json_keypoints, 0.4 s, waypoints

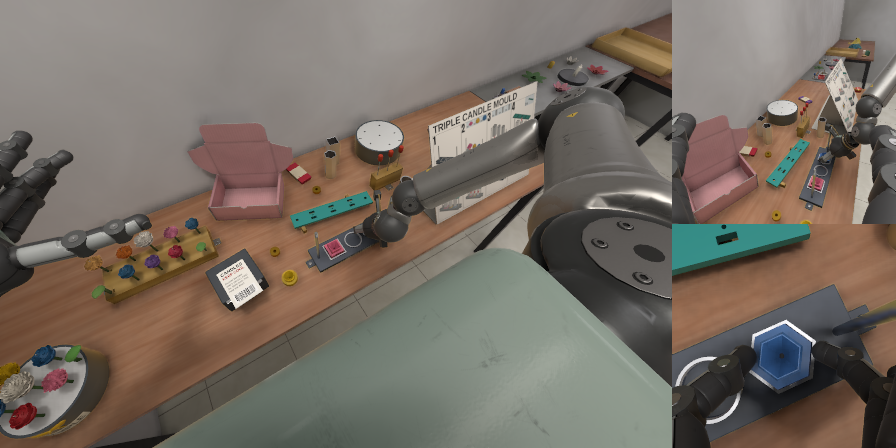R 459 -364 822, 49 -23 -84, -35 -94 6, 41, tips 0 -30 145, 23 87 141, 0 29 147, -23 87 141. L 432 106 1291, 42 -91 -8, -91 -41 -9, 126, tips 0 76 145, 23 -101 130, 0 -74 147, -23 -101 130. Base. Head -30 56. Camera 115 -35 1533, 48 -28 -83, -50 -87 0
{"right": {"points": [400.3, -336.6, 923.4, 469.1, -335.5, 820.4, 447.9, -393.0, 823.9], "thumb": [0.0, -30.2, 144.8], "index": [23.0, 87.0, 141.0], "middle": [0.0, 28.9, 146.6], "ring": [-23.0, 87.0, 141.0]}, "left": {"points": [382.3, 214.6, 1300.8, 366.0, 76.0, 1284.9, 498.6, 135.9, 1298.0], "thumb": [0.0, 75.5, 145.0], "index": [23.0, -101.3, 130.4], "middle": [0.0, -74.1, 146.5], "ring": [-23.0, -101.3, 130.4]}, "base": [0.0, 0.0, 0.000], "head": [-0.520, 0.984]}

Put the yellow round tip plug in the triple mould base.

{"right": {"points": [400.3, -336.3, 925.3, 470.1, -332.4, 822.2, 446.9, -395.5, 826.0], "thumb": [0.0, -33.3, 144.7], "index": [23.0, 100.8, 130.5], "middle": [0.0, 31.2, 146.5], "ring": [-23.0, 100.8, 130.5]}, "left": {"points": [382.2, 214.7, 1300.7, 365.9, 76.0, 1284.8, 498.5, 136.0, 1298.1], "thumb": [0.0, 75.8, 144.9], "index": [23.0, -103.0, 128.7], "ring": [-23.0, -103.0, 128.7]}, "base": [0.0, -0.1, 0.000]}
